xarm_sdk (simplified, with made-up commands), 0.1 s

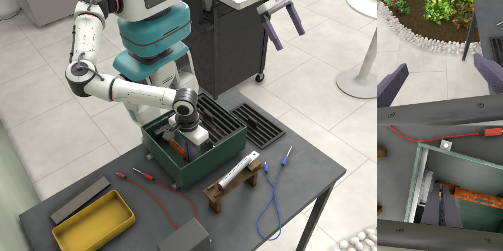R 528 -283 840, 0 0 -100, -100 1 0, 5. L 482 303 991, 67 -2 -74, -3 -100 0, 128. Base. Camera 1049 -707 1718, -53 43 -73, 69 72 -7
right.set_servo_cartesian([527.8, -283.1, 839.6, -180.0, 0.0, -90.3])
right.set_gripper_position(32)
left.set_servo_cartesian([482.0, 303.0, 991.2, 179.9, -41.9, -1.7])
left.set_gripper_position(850)
base.move(0.0, 0.0, 0.0)

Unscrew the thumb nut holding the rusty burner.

right.set_servo_cartesian([527.7, -283.0, 837.6, -180.3, -0.3, -65.3])
right.set_gripper_position(49)
left.set_servo_cartesian([482.3, 303.0, 991.1, 179.9, -41.8, -1.7])
